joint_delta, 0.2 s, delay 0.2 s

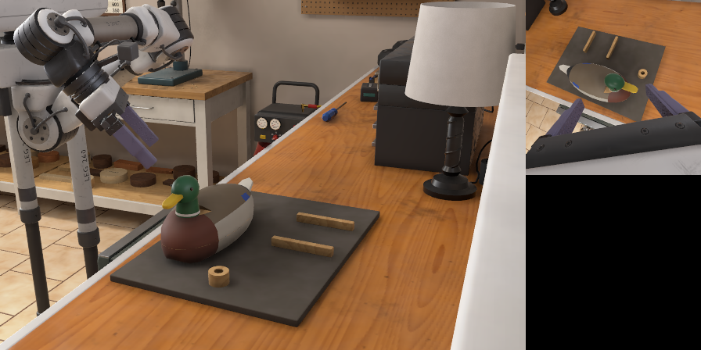R joints -27 124 80 100 89 112 -116, 725 -139 1222, 43 44 -79, 72 -69 1, 110. Torso joints 675. Base. Camera 1457 -775 1508, -59 74 -33, 79 62 -1

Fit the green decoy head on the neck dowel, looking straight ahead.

R479501467540518481542500 B500500500
